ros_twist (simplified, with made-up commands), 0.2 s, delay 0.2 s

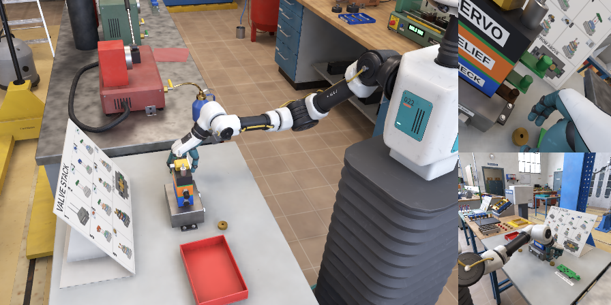R 492 -488 873, 0 0 -100, 97 -24 0, 36, tips 15 21 124, 24 72 125, 7 72 125, -10 40 59, -22 40 54. Base. Camera 906 539 1725, -41 -71 -58, -88 48 2

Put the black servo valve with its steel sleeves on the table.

twist: {linear: {x: 0.014, y: 0.004, z: 0.131}, angular: {x: 0.61, y: -0.13, z: -0.01}}
gripper: {position: 0.036}
thumb: {thumb_x: 0.000, thumb_y: 0.000, thumb_z: 0.000}
index: {index_x: 0.000, index_y: 0.000, index_z: 0.000}
middle: {middle_x: 0.000, middle_y: 0.000, middle_z: 0.000}
ring: {ring_x: 0.000, ring_y: 0.000, ring_z: 0.000}
little: {little_x: -0.001, little_y: -0.002, little_z: 0.007}
cmd_vel: {linear: {x: 0.000, y: 0.000}, angular: {z: 0.00}}
